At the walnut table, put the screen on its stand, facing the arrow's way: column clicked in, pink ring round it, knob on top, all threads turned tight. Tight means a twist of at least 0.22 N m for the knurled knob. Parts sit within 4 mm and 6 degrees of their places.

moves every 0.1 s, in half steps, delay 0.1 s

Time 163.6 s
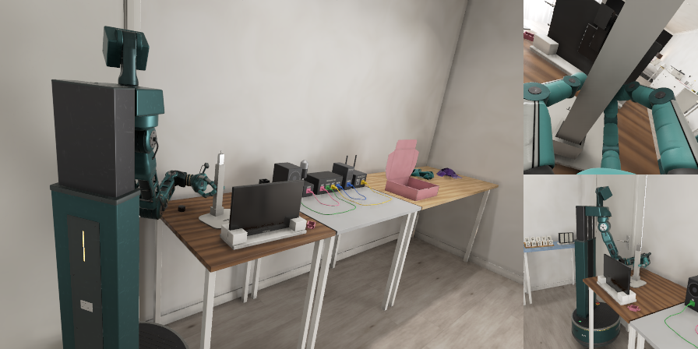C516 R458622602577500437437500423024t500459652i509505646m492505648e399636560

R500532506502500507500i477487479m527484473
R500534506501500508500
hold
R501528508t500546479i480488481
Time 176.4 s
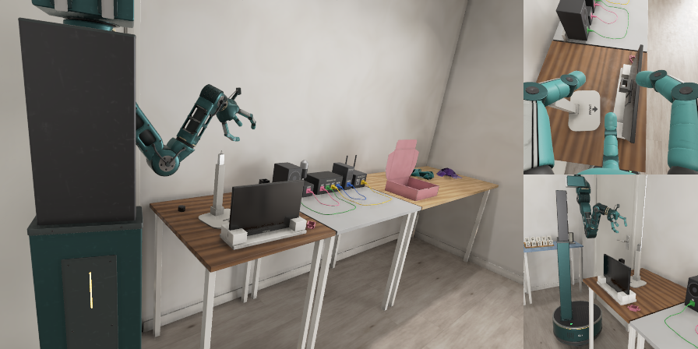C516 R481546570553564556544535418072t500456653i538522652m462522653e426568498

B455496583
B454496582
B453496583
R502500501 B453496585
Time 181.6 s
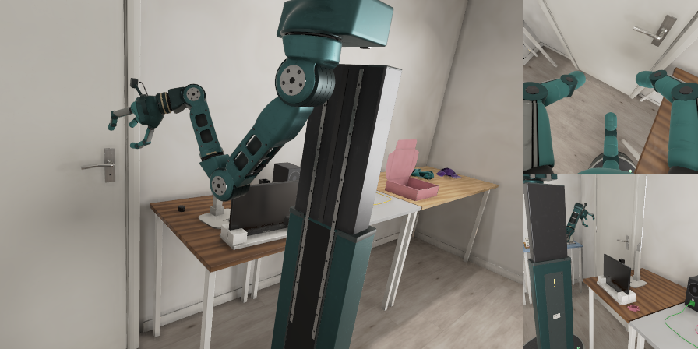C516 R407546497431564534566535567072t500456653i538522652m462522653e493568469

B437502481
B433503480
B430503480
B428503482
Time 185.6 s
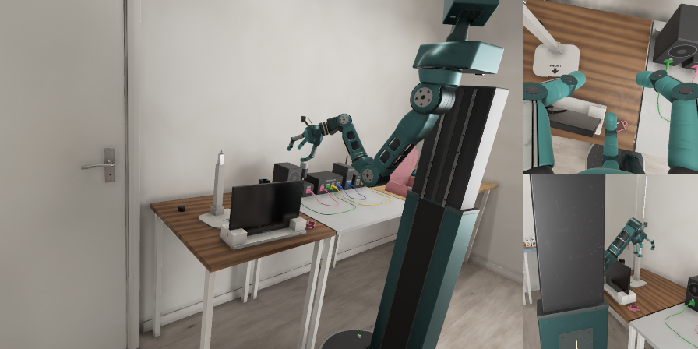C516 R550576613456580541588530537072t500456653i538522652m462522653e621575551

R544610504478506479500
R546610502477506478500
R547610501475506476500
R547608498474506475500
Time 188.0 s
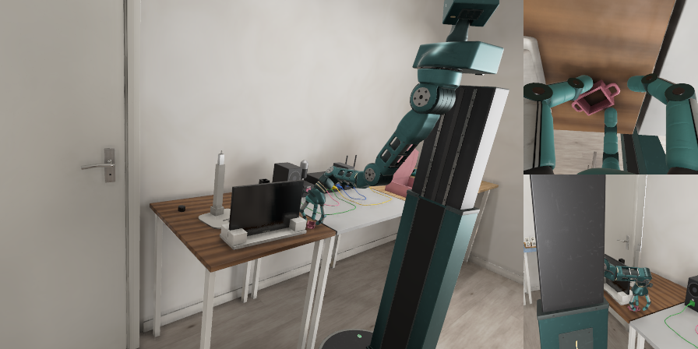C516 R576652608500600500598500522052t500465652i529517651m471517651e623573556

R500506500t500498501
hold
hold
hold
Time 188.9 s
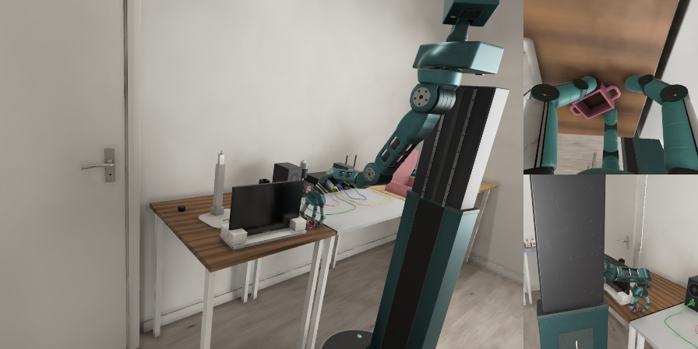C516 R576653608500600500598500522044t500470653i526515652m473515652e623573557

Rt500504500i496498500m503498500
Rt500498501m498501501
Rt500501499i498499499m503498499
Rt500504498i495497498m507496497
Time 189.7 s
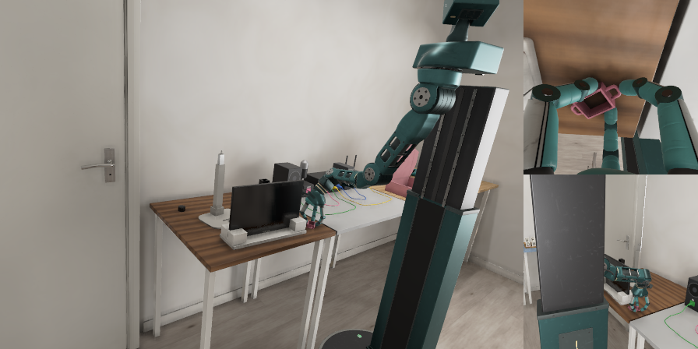C516 R576653608500600500598500522033t500473652i517510650m476514652e623573557

hold
R500490500e499490502
R500474500e499472502
R500458500e500458500
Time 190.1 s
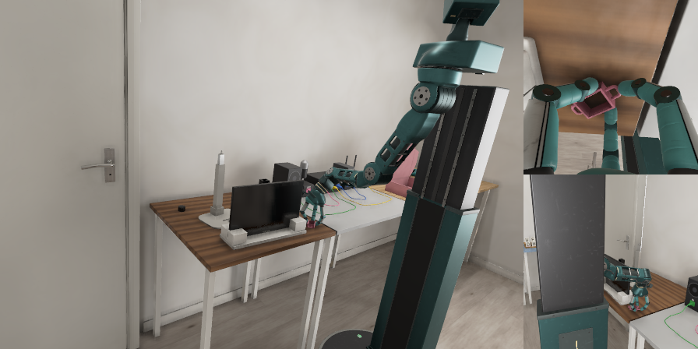C516 R576650608500600500598500522033t500473652i517510650m476514652e623571557

R500450500e498456499
R500452500e500458497
R500460500e499458502
R500476500e497464503
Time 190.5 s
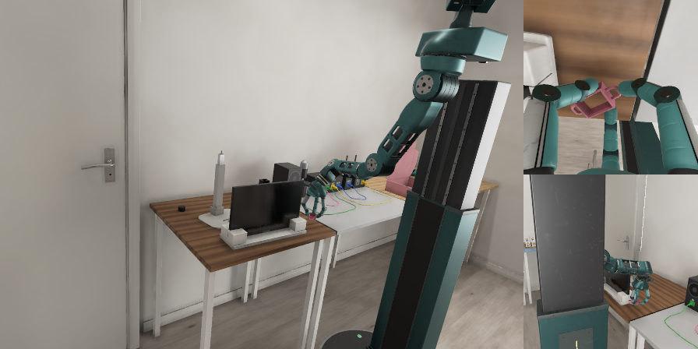C516 R576640608500600500598500522033t500473652i517510650m476514652e623562556

R500490500
hold
hold
hold
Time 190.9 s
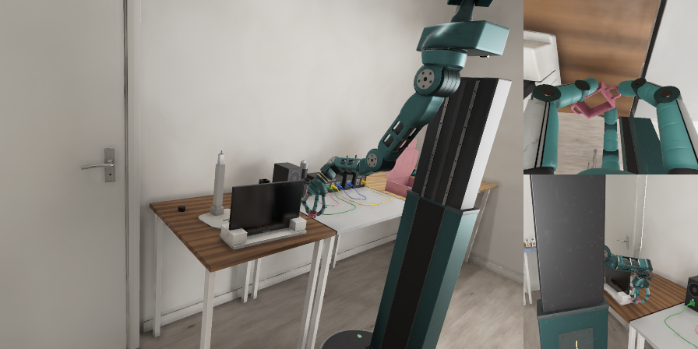C516 R576639608500600500598500522033t500473652i517510650m476514652e623559557

hold
R493488505504496501500
R487472512509492505500
R476450519516488509500
R468430525522482511500
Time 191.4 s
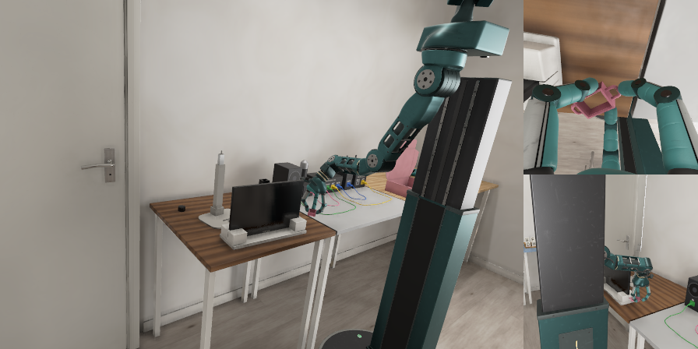C516 R574635610497600505597501526033t500473652i517510650m476514652e623560555

R458412527528476513500
R451398527531474516500
R446392520533472517500
R444390513532472514500
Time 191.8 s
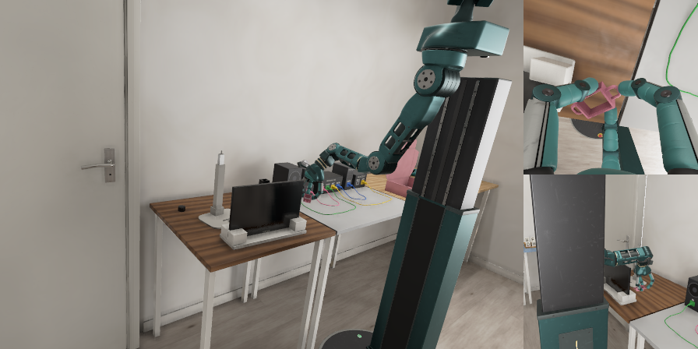C516 R565615617485596524590504543033t500473652i517510650m476514652e623561553

R445390506531472513500
R445390500530472515500
R444392495527472512500
R444390492525472511500
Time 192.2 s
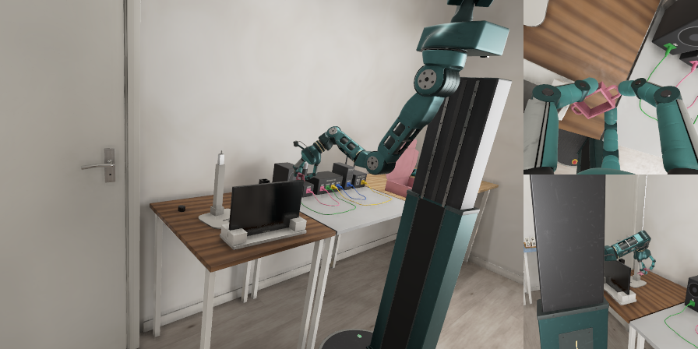C516 R553592618468586540579500561033t500473652i517510650m476514652e619560553

R445390487523472509500
R445392485523472509500
R446390483522472508500m505496499
R447392482522474508500
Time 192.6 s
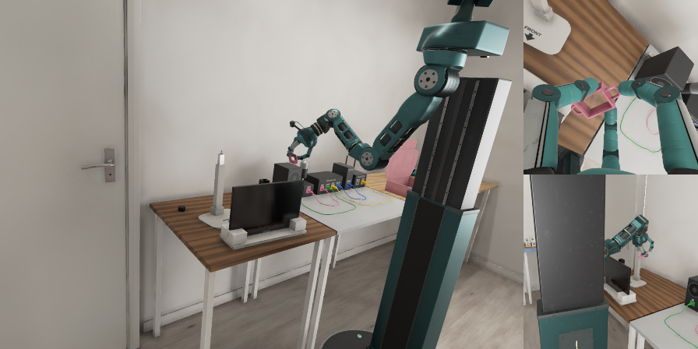C516 R540568615454575547565493576033t500473652i517510650m476514652e612556558

R453402481519476508500
R460418485516480506500
R472440489512486505500
R482460493507490504500
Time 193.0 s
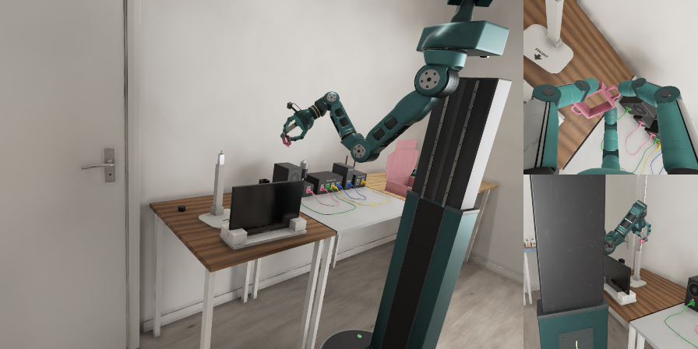C516 R530548612443566548553485584033t500473652i517510650m476514652e605550562

R493482496
R497494500
R500500500
hold
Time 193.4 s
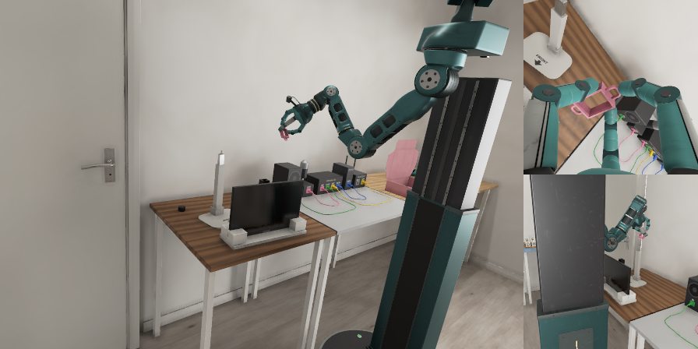C516 R529544611440565548550483585033t500473652i517510650m476514652e604549563

hold
B504500503
B512500507
B521500512
R493502496501500498500 B530500516
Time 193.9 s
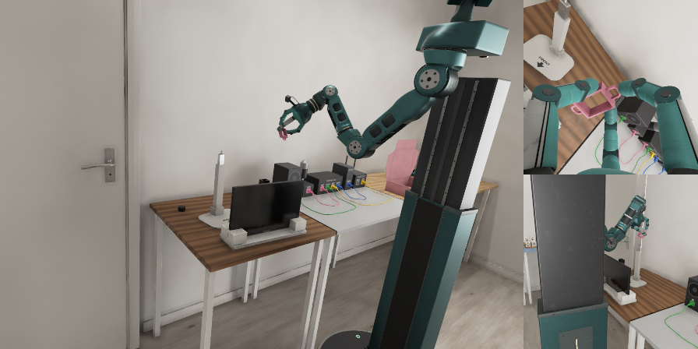C516 R525544608439565546549484586033t500473652i517510650m476514652e600549560

B538501520
R492502494 B545501524
B551501527
B557502530
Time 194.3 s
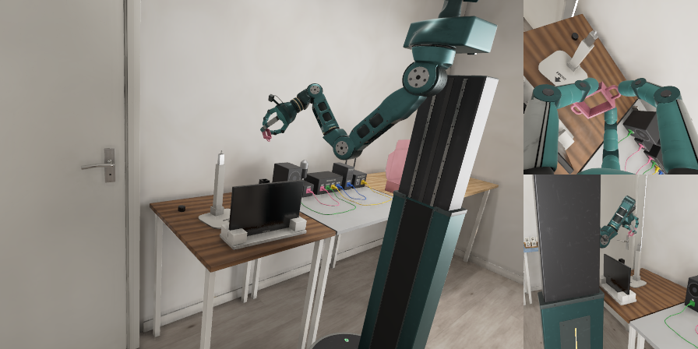C516 R503545589437565543543483589033t500473652i517510650m476514652e582549547

R500498497m507496498 B562502534
B566502535
B570502536
B571503539
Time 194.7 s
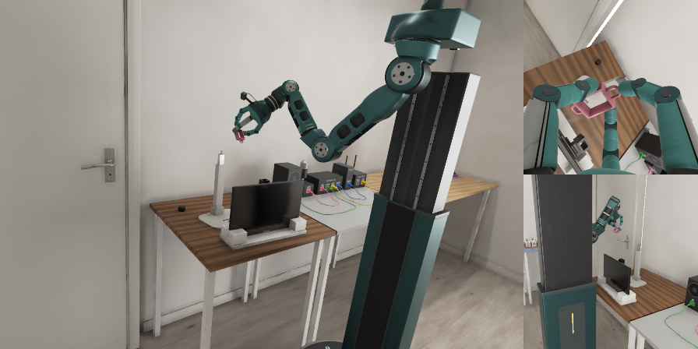C516 R474544558433565536533483593033t500473652i517510650m476514653e557549524

B572503539
B572503538
R503498500 B570502536
B567502535
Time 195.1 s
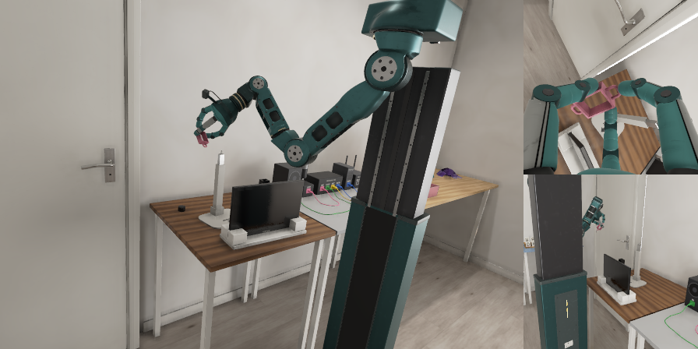C516 R445545520429565528522483596033t500473652i517510650m476514653e532549497

B564502534
B560502533
B554502529
B547502525
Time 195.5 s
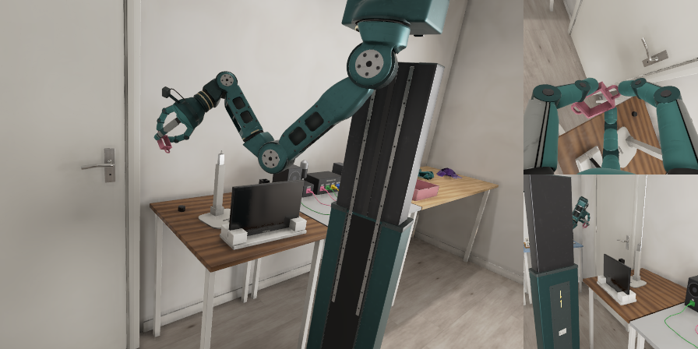C516 R425545486427565521513483598033t500473652i517510650m476514653e513549472

R505498504 B540501521
B533501516
B525501512
R503498505 B516501508
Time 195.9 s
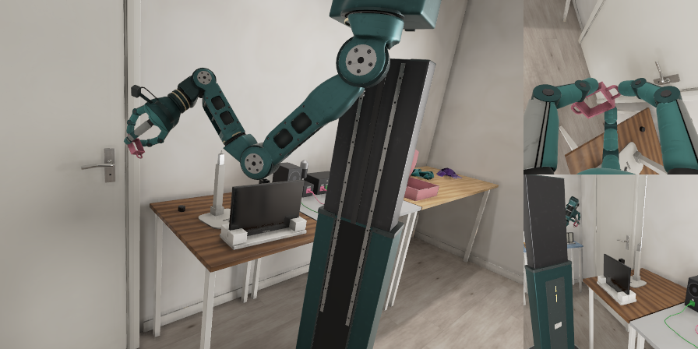C516 R415545466426565517507483598033t500473652i517510650m476514653e504549457

B508500503
B503500499
B504500495
B507500490
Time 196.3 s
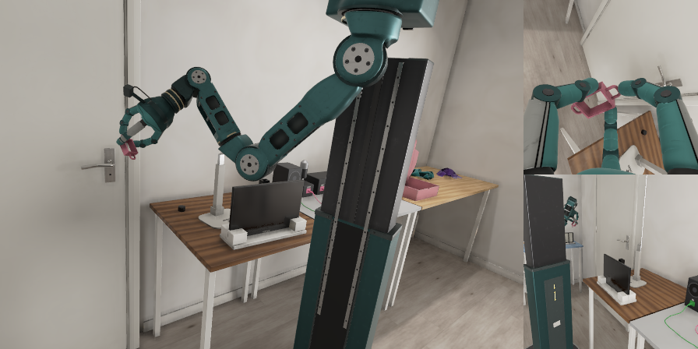C516 R414544465426565517508483598033t500473652i517510650m476514653e503549455

B512500484
B516500478
R495502496 B520500473
R498502499 B524500467
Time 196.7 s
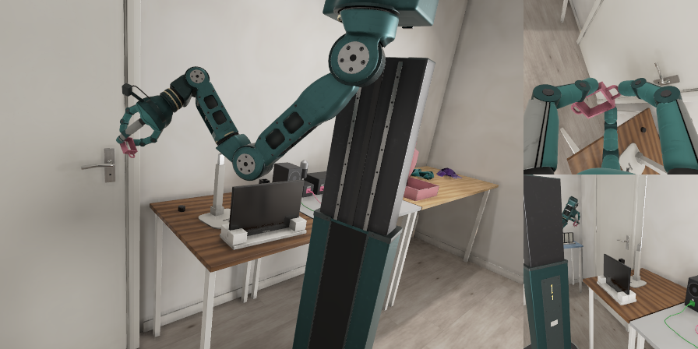C516 R411544469427565521513483598033t500473652i517510650m476514653e499549453

B527499461
B530499455
R499500502 B533499452
Rt500504499m507497497 B537498448
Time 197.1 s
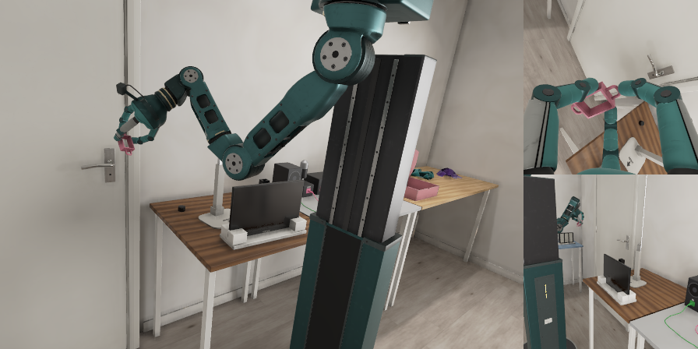C516 R407544477430565529524483596033t500473652i517510650m476514653e492549451

B540498442
B543498439
B546497436
B548497431
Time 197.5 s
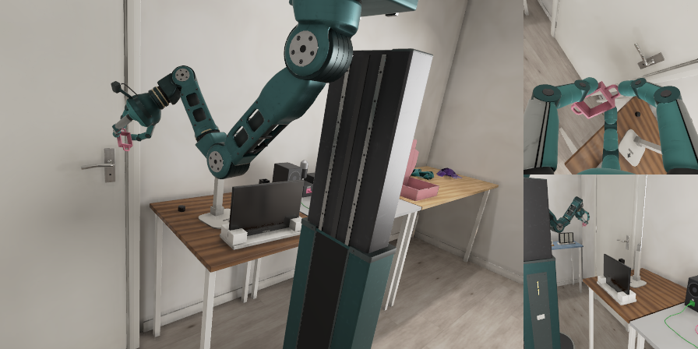C516 R402544490436565541540483590033t500472652i517510650m476514652e482549450

B551496428
B553496426
R499502502 B555495424
B557495422
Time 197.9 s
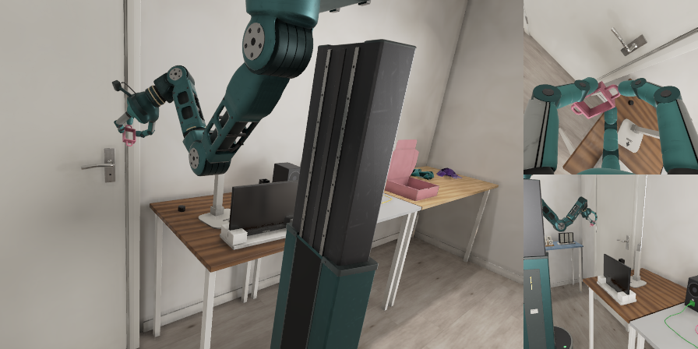C516 R400544508446565554559483579033t500472652i517510650m476514652e469549452

B559495420
B560495420
B562495417
B563494416
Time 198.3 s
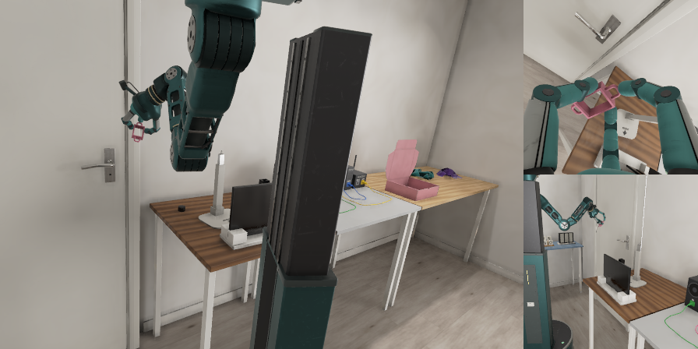C516 R401544528461565566576483562033t500473652i517510650m476514652e455549456

R499500502500502500500 B563494415
R500500503 B563494415
B564494415
B565494414
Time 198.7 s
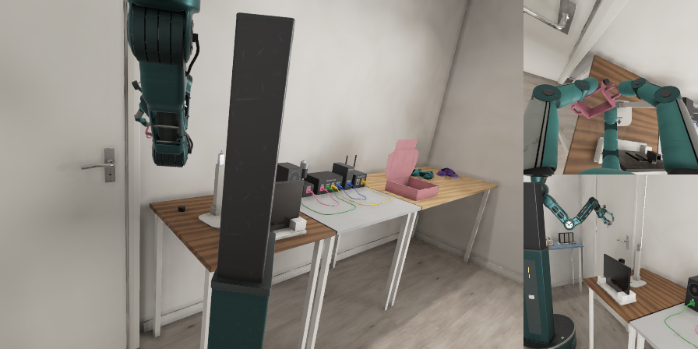C516 R408544548480565574590483539033t500473652i517510650m476514652e441549465

B565494414
B564494414
B563494415
B563494416
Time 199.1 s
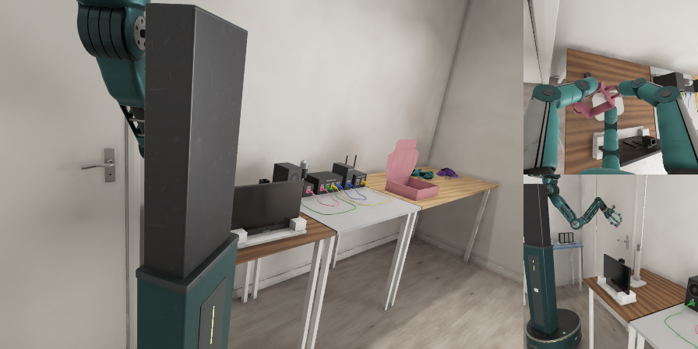C516 R420544565500565576597483515033t500472652i517510650m476514652e430549476

B562494418
B560494420
B559494422
B558495425
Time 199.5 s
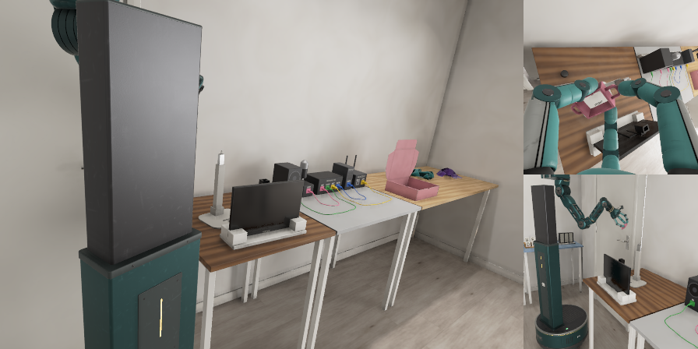C516 R436544579519565574598483489033t500472652i517510650m476514652e423549490

B556495428
B553495431
B551496434
R501500498 B549496439
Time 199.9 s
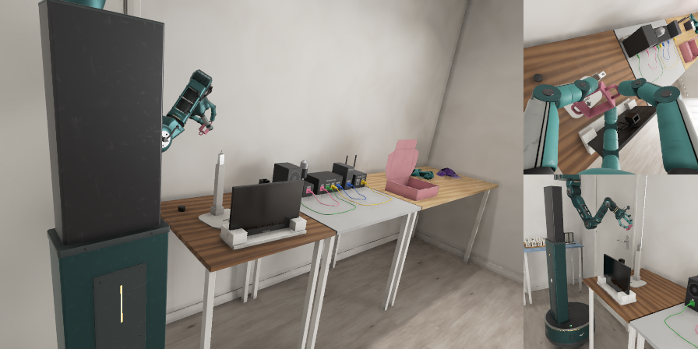C516 R452544587535565568593483468033t500472652i517510650m476514652e420549503

B547497442
R500500500 B544497446
B541498451
B538498454
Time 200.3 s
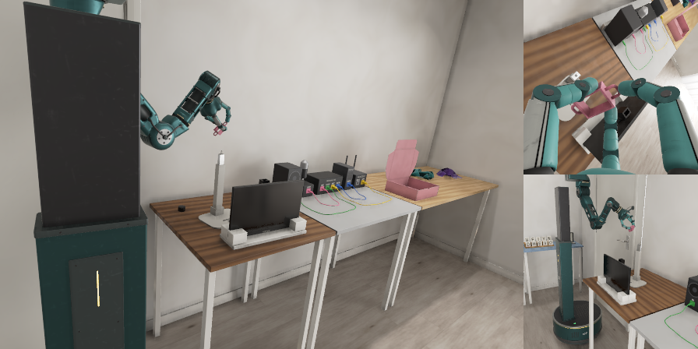C516 R466544591547565560586483451033t500472652i517510650m476514652e419549515

B535498458
B532499461
B528499468
R500500500 B525499472
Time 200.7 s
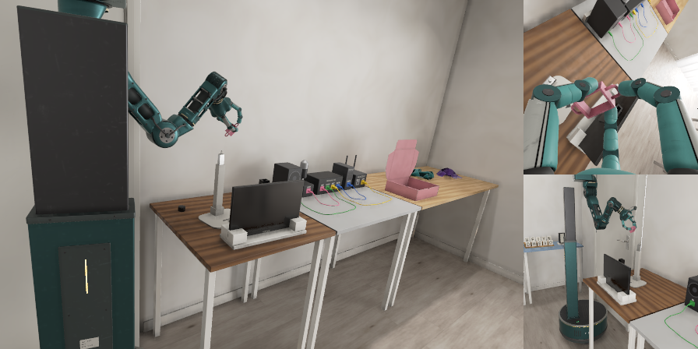C516 R477544593555565553578483440033t500472652i517510650m476514652e420549523

B522499475
R498500499500498500500 B518500481
B514500485
R498498499 B511500487
